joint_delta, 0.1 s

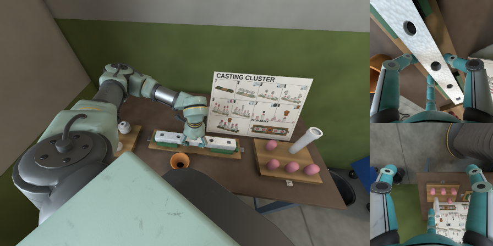R joints -24 134 20 117 -78 76 105, 400 -339 293, 0 0 -100, 0 100 0, 142, tips 0 -82 147, 71 41 147, -71 41 147. L joints 72 52 -94 127 -145 99 78, 388 229 47, 8 1 -100, 86 50 8, 53, tips 0 36 146, 29 -18 146, -29 -18 146. Torso joints 435. Base. Head 38 51. Camera 85 47 614, 49 39 -78, 62 -79 0

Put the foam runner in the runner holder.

L490499498494493492502499t500497500i500501500m499501500 B500500500 E499500
